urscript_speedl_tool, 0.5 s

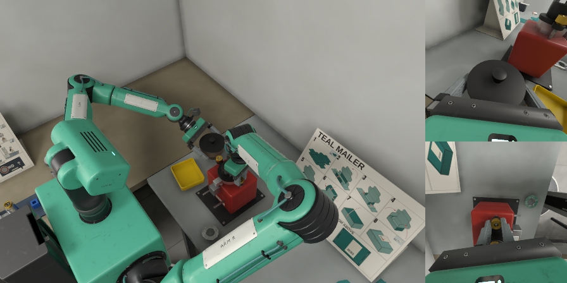R 45 965 657, 0 100 -1, -65 0 -76, 22. L -50 1082 894, 73 50 -47, -55 1 -84, 110. Base. Camera 1142, -4 76 65, 100 5 0

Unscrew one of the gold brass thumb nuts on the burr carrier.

speedl(in_tool([-0.001, 0.000, -0.001, 0.00, -0.01, -1.72]), a=5) # right
rq_move(255) # right
speedl(in_tool([0.001, -0.001, -0.105, -0.01, -0.02, 0.01]), a=5) # left
rq_move(0) # left
set_base([0.000, 0.000, 0.000])
